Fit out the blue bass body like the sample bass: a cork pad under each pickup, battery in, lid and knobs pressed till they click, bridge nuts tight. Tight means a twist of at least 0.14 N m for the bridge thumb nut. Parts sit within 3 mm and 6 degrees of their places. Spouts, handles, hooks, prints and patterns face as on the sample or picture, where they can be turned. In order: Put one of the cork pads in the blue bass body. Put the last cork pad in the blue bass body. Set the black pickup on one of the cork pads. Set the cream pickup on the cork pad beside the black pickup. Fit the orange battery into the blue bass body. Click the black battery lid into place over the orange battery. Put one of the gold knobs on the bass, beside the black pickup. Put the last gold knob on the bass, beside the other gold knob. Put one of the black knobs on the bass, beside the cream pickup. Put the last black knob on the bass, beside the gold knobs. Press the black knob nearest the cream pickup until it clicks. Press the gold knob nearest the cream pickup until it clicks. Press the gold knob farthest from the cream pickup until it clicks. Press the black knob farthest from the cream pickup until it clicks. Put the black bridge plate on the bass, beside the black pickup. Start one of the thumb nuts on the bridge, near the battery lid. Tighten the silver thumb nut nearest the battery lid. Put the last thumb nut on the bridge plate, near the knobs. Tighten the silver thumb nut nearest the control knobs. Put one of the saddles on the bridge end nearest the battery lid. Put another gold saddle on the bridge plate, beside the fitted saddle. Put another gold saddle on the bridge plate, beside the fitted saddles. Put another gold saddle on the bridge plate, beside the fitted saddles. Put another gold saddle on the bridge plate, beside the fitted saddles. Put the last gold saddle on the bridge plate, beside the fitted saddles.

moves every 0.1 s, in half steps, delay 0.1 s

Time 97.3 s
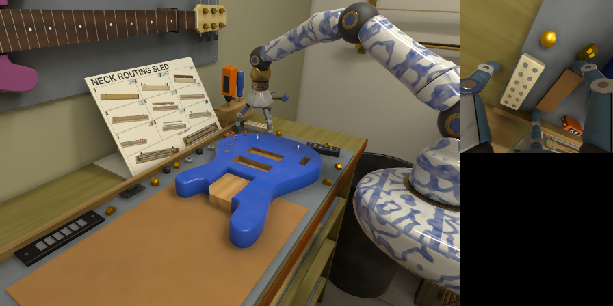C527 R533605510504600506442508419130t500427647i563537646m436536646e582512452

R500472500
R500460500
R501446502
R501436502
R500438500
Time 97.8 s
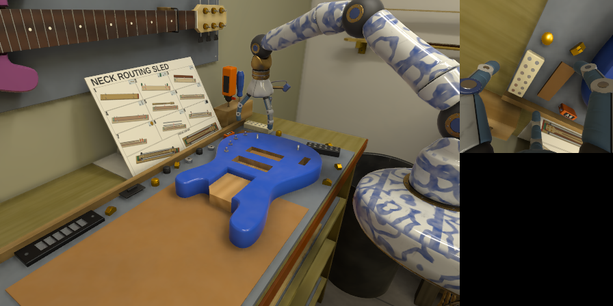C527 R533596510504600506442508419130t500427647i563537646m436536646e583509450

R500450500
R500470500
R500488500
R500496500
hold
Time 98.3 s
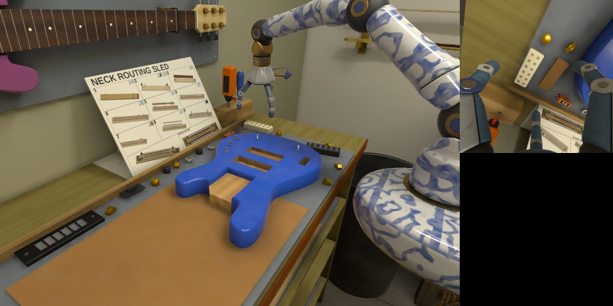C527 R533585510504600506442508419130t500427647i563537646m436536646e584506449

hold
R499502498t500506500i495497500m506497500
R499502498500502500500t500511500i490494500m511494500
R499504496501514502500t500511500i489494500m511494500
R497506497501530504500t500508500i489494500m511494500
R496508495501546504500t500505500i489494500m511494500
